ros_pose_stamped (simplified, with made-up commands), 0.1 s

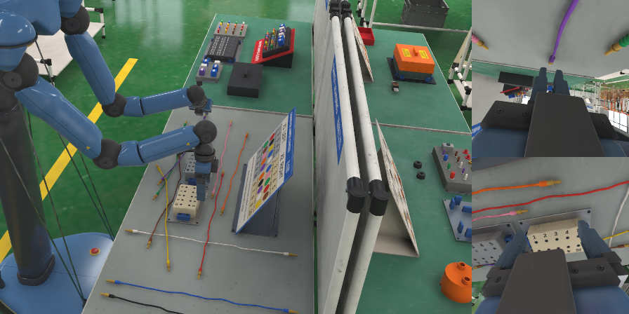R 600 -94 88, 0 0 -100, 0 -100 0, 94. L 507 507 46, 6 71 -71, -100 8 0, 16. Base. Camera 800 -1505 1189, -6 83 -56, 99 11 6
right_pose: {position: {x: 0.6003, y: -0.0939, z: 0.0883}, orientation: {x: 1.000, y: 0.000, z: 0.000, w: 0.000}}
right_gripper: {position: 0.0940}
left_pose: {position: {x: 0.5067, y: 0.5074, z: 0.0459}, orientation: {x: -0.627, y: 0.678, z: 0.259, w: 0.282}}
left_gripper: {position: 0.0155}
base: {forward: 0.0000, left: 0.0000, turn_left: 0.000}

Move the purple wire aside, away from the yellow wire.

left_pose: {position: {x: 0.5067, y: 0.5021, z: 0.0586}, orientation: {x: -0.627, y: 0.678, z: 0.260, w: 0.281}}
base: {forward: 0.0000, left: -0.0002, turn_left: 0.000}
